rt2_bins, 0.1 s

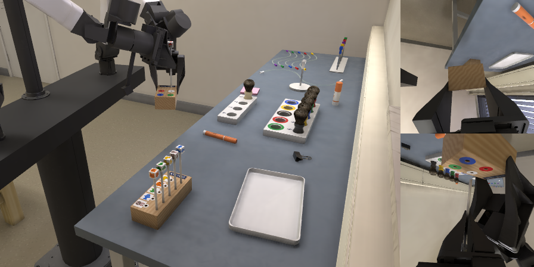R 441 12 991, 61 72 -32, -76 65 2, 4. L 414 41 904, 21 -73 -65, 96 28 -1, 60. Camera 754 -863 1246, -22 86 -46, 97 25 0

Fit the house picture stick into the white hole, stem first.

0 128 128 127 128 128 128 251 128 128 128 128 128 128 86
